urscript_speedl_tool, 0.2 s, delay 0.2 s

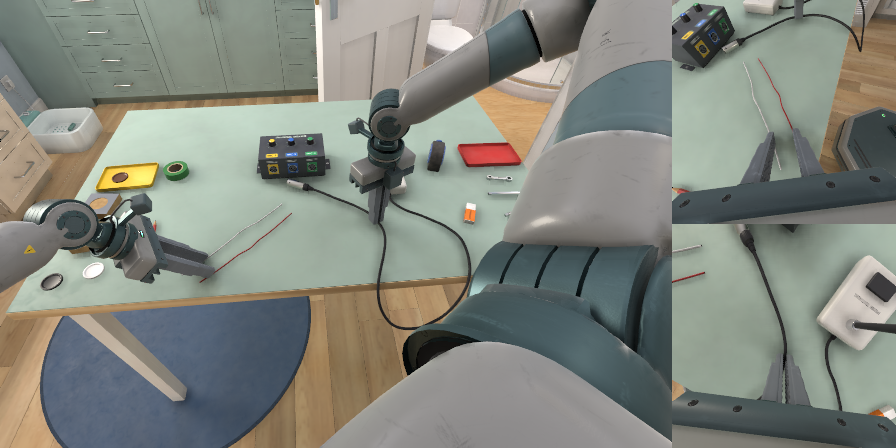R 94 574 543, 0 100 0, 86 0 52, 5. L -273 579 412, 47 82 31, 55 0 -83, 33. Camera 1398, 0 74 67, 100 0 0

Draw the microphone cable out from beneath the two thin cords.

speedl(in_tool([-0.053, 0.018, 0.002, 0.00, 0.00, 0.00]), a=5) # right
rq_move(254) # right
speedl(in_tool([0.000, 0.000, 0.000, 0.00, 0.00, 0.00]), a=5) # left
rq_move(189) # left
